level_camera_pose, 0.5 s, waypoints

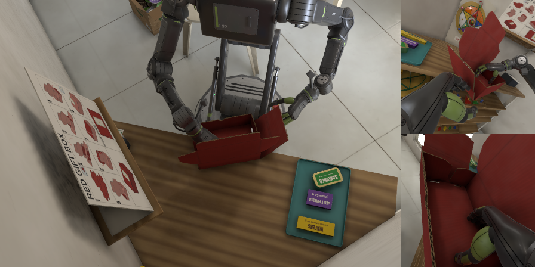R -88 1459 578, 0 100 -2, 82 -1 -57, 80, tips 15 -1 124, 21 94 126, 4 94 125, -13 94 122, -27 95 107. L 152 1415 719, -92 36 12, 15 6 99, 48, tips 16 -25 125, 19 -83 127, 4 -92 125, -13 -94 121, -28 -95 107. Base. Camera 2315, -9 91 40, 100 9 0
R478865394500600498582499443080t500500500i500500500m500500500r500500500l500500500 L538854430408536512515506599048t500500500i500500500m500500500r500500500l500500500 B500500500

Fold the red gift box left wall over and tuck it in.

R478867395500600499583499444078t500503501m500500501l499501500 L534841424421560513535526590059t499514500i502497497m500509500r500510500l500509502
